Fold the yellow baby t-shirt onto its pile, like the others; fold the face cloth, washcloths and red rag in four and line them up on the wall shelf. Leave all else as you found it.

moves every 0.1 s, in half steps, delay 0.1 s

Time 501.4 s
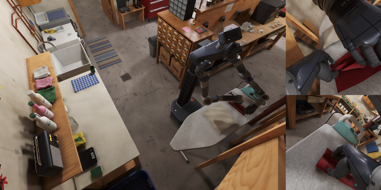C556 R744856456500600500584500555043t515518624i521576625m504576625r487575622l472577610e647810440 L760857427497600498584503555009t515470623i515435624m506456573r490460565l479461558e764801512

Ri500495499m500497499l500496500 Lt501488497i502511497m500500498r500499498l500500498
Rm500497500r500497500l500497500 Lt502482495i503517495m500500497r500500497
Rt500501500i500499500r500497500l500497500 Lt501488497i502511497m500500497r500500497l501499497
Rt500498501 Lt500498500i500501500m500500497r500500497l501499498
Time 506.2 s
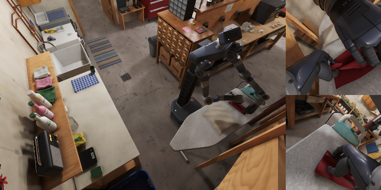C556 R746857457500600500584499555032t515526624i521574625m504572625r487568622l472570609e649810441 L762858428497600498584503555009t515469624i515432625m507457569r490459562l478460556e764801512

Rr500499500 Lt500501501
Lm499500502
Lr500500501l500500501
Lt499503500
L500504503t499505500m500500501r500501501
L502504504t499509500i499497500m500500502r500501501l500500501
Li499498500
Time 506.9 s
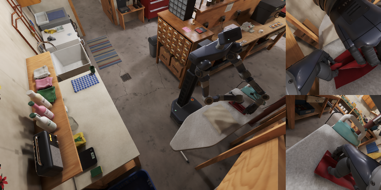C556 R746857457500600500584499555034t515524624i521574625m504572625r487567622l472569609e649810441 L762858428497600498584503555010t515469624i516432625m506457573r490459565l479461559e764801512

L502502504t500512501i499494500r500500501
L503502505i499495500
L503502505t500514501i499491500
L503502505i500496500
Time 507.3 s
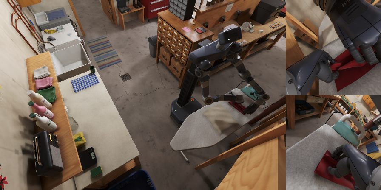C556 R746857457500600500584499555034t515524624i521574625m504572625r487567622l472569609e649810441 L763858428497600498584503555019t515476624i515427625m506457575r490460566l478461559e764801513

L503504505t500515500i500495500
Rm500500501 L503504505t500513500i500498500
Rt500498501r500502500l500502500 L503504505t500515500i500496500
R497504500t500495501i500501501m500503501r500507500l500506500 L503502505t500512499
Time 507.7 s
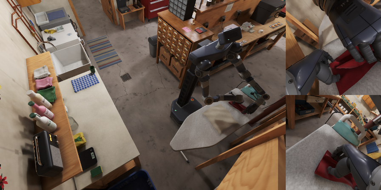C556 R746857457500600500584499555034t515524624i521574625m504572625r487567622l472569609e649810441 L763858429497600498584503555032t515486624i515421625m506457575r490460566l478461559e765801513

Rt500493500i500503500m500505500r500510500l500510500 L505502507t500512499i500496500
R500504500t500495500i500502500m500504500r500507500l500507500 Lt499510499i500495500
Rt500492500i500506500m500507500r500507500l500507500 L505502504
R500504503r500503500l500503500 L505502504t499508499i501495500
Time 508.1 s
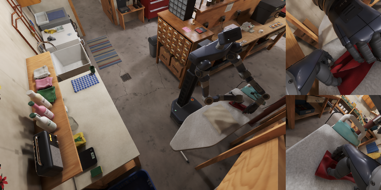C556 R746857457500600500584500555040t515519624i521574625m504574625r487576622l472578609e649810441 L764858430498600498584503555045t516497624i515417625m506457575r490460566l478461559e765801514

Rt500490500i500509500m499509500r500505500l500505500 L506502505t498506500i500497500
R500504503r500502500l500502500 Lt498507500i500496500
Rt501490500i501510500m500510500r500505500l500504500 L505502507t498505500
R500504503i501509500 L505502507t498506499i500496500
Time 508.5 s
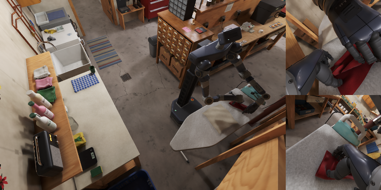C556 R747857458500600500584500555053t514512624i521580625m504581625r487581622l472583609e650810441 L765858430498600499584503555051t516501624i515412625m506457575r490460566l478461559e765801514

Rt501491500i500505500m500510501r500505500l500504500 Lt498504499
R499502502t501492500i500499500 L503500503
R497492500m500501501 L502490501t497503500
R497480500t501499500m500502500r500499500l500499500 L499478502t498502500
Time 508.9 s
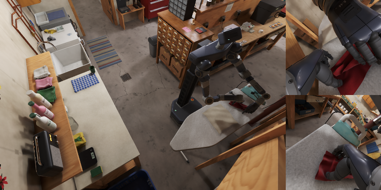C556 R747857458500600500584500555069t515505624i521588625m504589625r487585622l472587609e650809441 L766858431498600499584503555055t515503624i515408625m506457575r490460566l478461559e765801514

R499470502t500511501i500496501m500497500r500496500l500497500 L499468502t500496501
R499468502t501520499i499492500m500495499 L499468502t501494501
R497478500t500502500i499500500m500498500r500501500l500502500 L496480502
R497492500t500496500i500503500m500498500l500503500 Lt501497500
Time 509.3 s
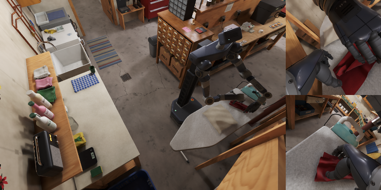C556 R747852458500600500584500555058t515512625i521583626m504588625r487583622l472585609e650809440 L766853431497600498584503555054t514502624i515408625m506457575r490460566l478461559e766800515

hold
hold
Rm500499500
hold
R497498500501502498500 L499496502500496500500t500492500i500507500
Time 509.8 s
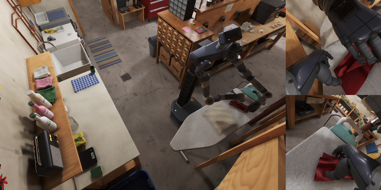C556 R747851458500600500584500555062t515508625i521585626m504586625r487585622l472588609e650808439 L766852431497600498584503555051t515499624i515408625m506457575r490460566l478461559e766800515

R494498498 L500496503499490502500t500488500i500512500
R494496495501502496500 L503496505500482503500t500488500i500511500
R492494494502504494500 L504494508499474504500t500489500i500511500
R491492492505504494500 L504492508498470506500t500490500i500512500
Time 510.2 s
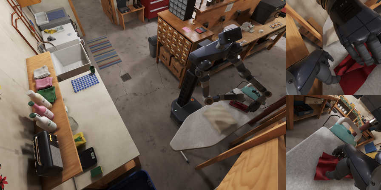C556 R747851457501600501584498554062t515508625i521585626m504586625r487585622l472588609e649809440 L767851431496600498579504561036t515488624i515418626m506457575r490460566l478461559e766802517

R489492491505504494500 L505492509498468506500t500491500i500512500
R489492491504506493500 L506492508499468504500t500491500i500513500e492516532
R489492488504506493500 L506492508499468504500t501491500i501513500
R491492490504504493500 L505492507498468506500t500490500i500506500
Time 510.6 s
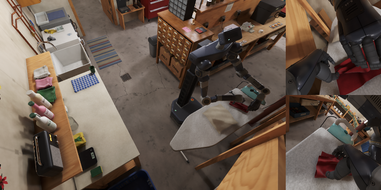C556 R745850455506600504586492550062t515508625i521585626m504586625r487585622l472588609e645811441 L768850432493600495563508578018t515477624i515432626m506457574r490460566l478461559e764806524

R489494491502504494500 L505492507498468506500t500495500i500503499
R491492490504506493500 L506494508499468504500t500493498i501510497m500500499r500500499l501500499
R492494488504508493500 L504496508501468506500t500498500i500502500m500499500r500499500l501500500
R493496486504510493500 L502498507501468506500t500496499i500503499r500499500
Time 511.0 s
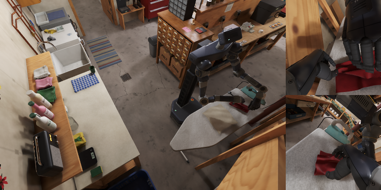C556 R744848452513599506588486546062t515508625i521585626m504586625r487585622l472588609e640814443 L770848434490599492539511592001t515467624i516444624m506457574r490460566l479461559e760811530

R493496486503510490500 L503498505502468507500t501487496i502510496m500500498r500500498l500500499
R494496485505512488500 L503498505502468507500t501500500i500499500m500501500r500501500l500501500
R497496485503512490500 L503500505504468508500t501494498i501505498m500500498r500500499l500500499
R496496486503512490500 L503500505504468508500t500502501i500498501m500500497r500500497l501500497
